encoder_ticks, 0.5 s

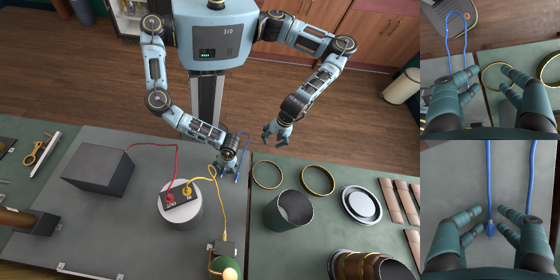R joints 63 9 -90 66 69 -75 4, 479 -2 18, -3 3 -100, 56 83 1, 26, tips 18 -21 131, 19 21 131, -19 20 130, -19 -20 130. L joints 89 53 -101 109 86 -79 -61, 446 202 160, -1 0 -100, 47 88 -1, 34, tips 18 25 131, 19 -25 131, -19 -25 131, -19 25 131. Torso joints 740. Base. Camera 823 -171 846, -52 13 -85, 17 98 4
2769,2148,1021,2804,2836,1193,2092,26,18,-21,131,19,21,131,-19,20,130,-19,-20,130,3061,2647,902,3290,3025,1146,1351,34,18,25,131,19,-25,131,-19,-25,131,-19,25,131,740,0,0,2048

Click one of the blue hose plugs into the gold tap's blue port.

2767,2148,1020,2803,2833,1196,2091,18,18,-17,131,19,17,131,-19,17,131,-19,-17,131,3061,2646,902,3290,3025,1146,1351,35,18,25,131,19,-25,131,-19,-26,131,-19,26,131,740,0,0,2048
